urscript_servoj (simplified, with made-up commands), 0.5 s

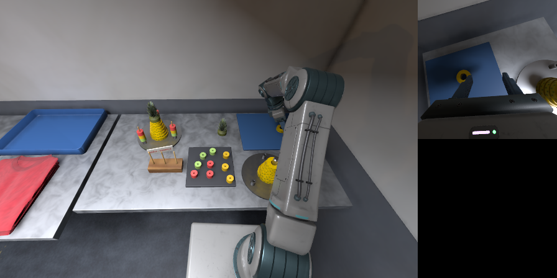R joints 15 45 12 82 -48 67 -62, 629 -203 140, -11 -55 -83, -98 18 1, 68. Torso joints 505. Base. Camera 2 153 715, 67 3 -75, 4 -100 0
servoj([0.2698, 0.7855, 0.2151, 1.4251, -0.8310, 1.1608, -1.0748])
rq_move(97)
set_torso([0.505])
set_base([0.000, 0.000, 0.0000])

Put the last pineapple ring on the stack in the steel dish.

servoj([0.2693, 1.1252, 0.2207, 0.9173, -0.8513, 1.2548, -1.2283])
set_base([0.000, 0.000, 0.0001])
